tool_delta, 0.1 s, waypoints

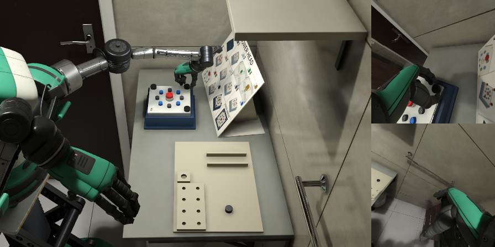R -145 607 435, 0 100 0, 98 0 -19, 96, tips 15 -12 123, 21 106 124, 4 106 125, -13 107 122, -28 104 102. L 14 1056 1351, 0 100 1, 76 1 -65, 32, tips 15 -23 124, 23 -70 125, 6 -71 125, -10 -40 66, -22 -39 59. Base. Camera 1154, 1 69 72, 100 -1 0

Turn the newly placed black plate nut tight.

R500499500500500500500t500500500 L500500500500500476499t500500500i500501500m500500500r500500500l500500500 B500500500
